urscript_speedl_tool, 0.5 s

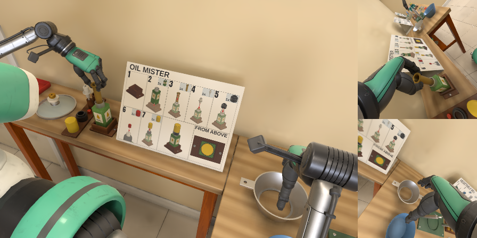R 249 459 302, 0 100 0, 43 0 90, 96, tips 15 -12 123, 21 106 124, 4 106 125, -13 107 122, -28 104 102. L -277 497 704, 13 98 13, -93 8 35, 17, tips 14 -29 124, 23 -61 125, 6 -62 125, -10 -42 56, -22 -42 51. Base. Camera 705, 2 68 74, 100 -3 0

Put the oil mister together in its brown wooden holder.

speedl(in_tool([0.000, 0.000, 0.000, 0.00, 0.00, 0.00]), a=5) # right
rq_move(0) # right
set_thumb([0.000, 0.000, 0.000]) # right
set_index([0.000, 0.000, 0.000]) # right
set_middle([0.000, 0.000, 0.000]) # right
set_ring([0.000, 0.000, 0.000]) # right
set_little([0.000, 0.000, 0.000]) # right
speedl(in_tool([0.014, 0.008, 0.088, 0.00, 0.00, 0.00]), a=5) # left
rq_move(247) # left
set_thumb([0.000, 0.000, 0.000]) # left
set_index([0.000, 0.000, 0.000]) # left
set_middle([0.000, 0.000, 0.000]) # left
set_ring([0.000, 0.000, 0.000]) # left
set_little([0.000, 0.000, 0.000]) # left
set_base([0.000, 0.000, 0.000])
